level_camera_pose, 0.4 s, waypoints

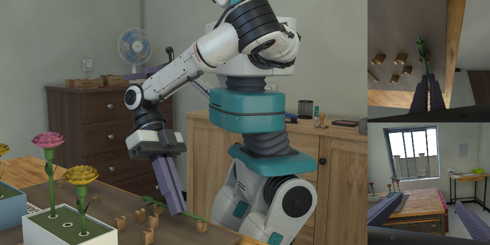R -187 66 1516, -69 7 -72, -69 23 69, 128. L -12 299 724, 32 80 -51, 67 19 72, 5. Camera 1139, 0 17 99, 100 0 0
R453517629431507428431523569128 L497575431532580449567519572005

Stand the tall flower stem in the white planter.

L492564429526582450552532579000
